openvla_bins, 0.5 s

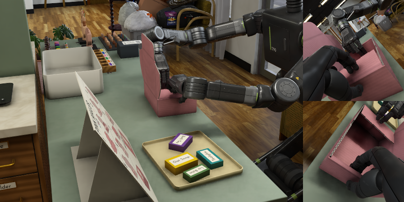R 51 -72 1684, 1 90 44, 25 42 -87, 7, tips 14 35 124, 23 58 125, 7 57 125, -10 41 61, -22 39 56. L 106 -22 1469, -13 55 82, 25 82 -51, 31, tips 15 -23 124, 23 -69 125, 6 -70 125, -10 -40 66, -21 -39 59. Base. Camera 636, -3 -92 -39

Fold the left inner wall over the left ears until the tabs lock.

128 128 128 128 128 128 0 128 127 129 128 129 128 127 129 128 128 129 127 129 129 127 126 139 137 60 124 133 39 129 122 127 128 129 128 129 130 127 128 128 126 128 128 127 128 128 128
